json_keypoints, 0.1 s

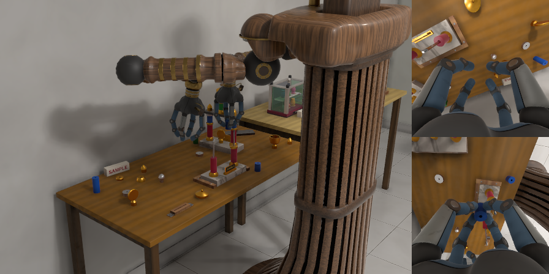R 489 -85 946, 1 0 -100, -79 61 -1, 24, tips 0 -21 179, 22 0 179, 0 22 179, -22 0 179. L 539 151 942, 11 12 -99, -39 92 7, 46, tips 0 33 179, 33 0 179, 0 -33 179, -33 0 179. Base. Camera -878 1618 1713, 62 -70 -36, -75 -66 -1
{"right": {"points": [488.2, -84.9, 1066.5, 506.3, -98.4, 946.6, 471.7, -71.7, 946.4], "thumb": [0.0, -21.2, 179.2], "index": [22.1, -0.3, 178.8], "middle": [0.2, 22.0, 179.4], "ring": [-21.6, 0.4, 178.8]}, "left": {"points": [525.8, 135.9, 1060.8, 526.1, 181.0, 944.8, 551.9, 120.6, 940.0], "thumb": [0.0, 32.7, 178.6], "index": [32.7, -0.3, 178.7], "middle": [0.2, -32.8, 178.9], "ring": [-33.3, -0.4, 179.2]}, "base": [0.0, 0.0, 0.000]}

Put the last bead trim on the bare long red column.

{"right": {"points": [466.3, -78.4, 1085.9, 478.3, -87.1, 965.9, 454.2, -71.3, 965.8], "thumb": [0.0, -17.1, 177.6], "index": [16.9, -0.9, 176.2], "middle": [-0.1, 16.1, 176.9], "ring": [-16.6, 0.2, 176.6]}, "left": {"points": [566.2, 167.0, 1048.3, 563.9, 210.1, 931.6, 591.8, 150.4, 927.7], "thumb": [0.0, 32.9, 178.6], "index": [32.8, -0.3, 178.6], "middle": [0.2, -32.9, 178.8], "ring": [-33.4, -0.4, 179.2]}}
